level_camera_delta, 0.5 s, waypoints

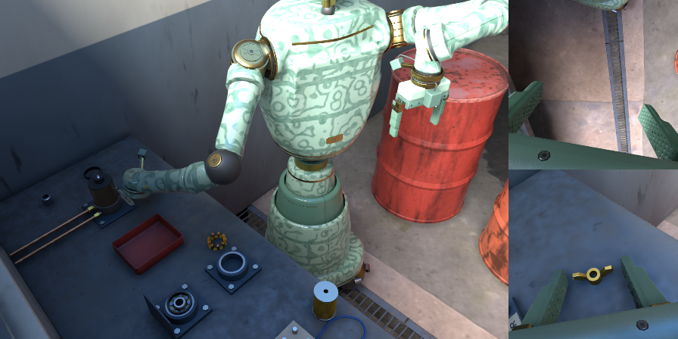R -407 940 1052, -15 61 78, 98 0 19, 62. L 363 629 864, 0 100 0, 93 0 37, 110. Base. Camera 958, -3 66 75, 100 5 0

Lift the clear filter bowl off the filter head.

R498397486445499488500 L500500500500500500500 B500500500
